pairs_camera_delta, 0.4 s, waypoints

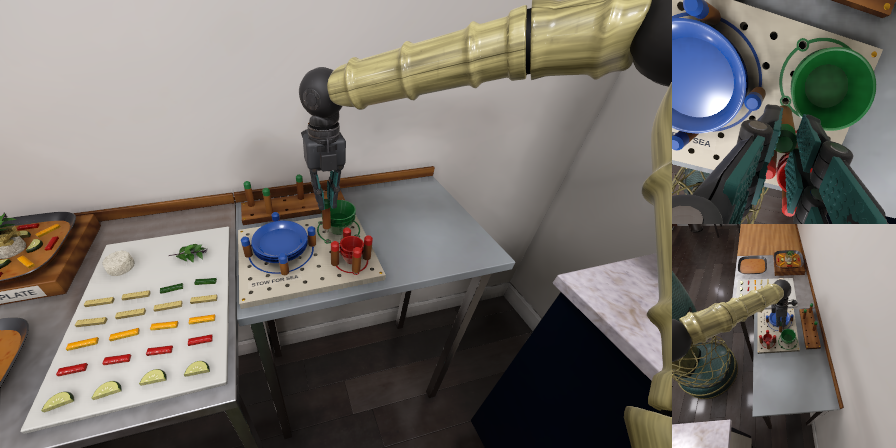R -24 -62 726, 1 78 63, 97 -15 18, 15. Base. Head -4 39. Camera 550, 0 -78 -63

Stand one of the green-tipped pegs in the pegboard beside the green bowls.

position x=+0 y=+24 z=+18 rotation rx=+0.3 ry=-0.2 rz=-0.2 grip=-15 | base forward=+0 left=+0 turn_left=+0.0 | head pan=-0.6 tilt=+0.0
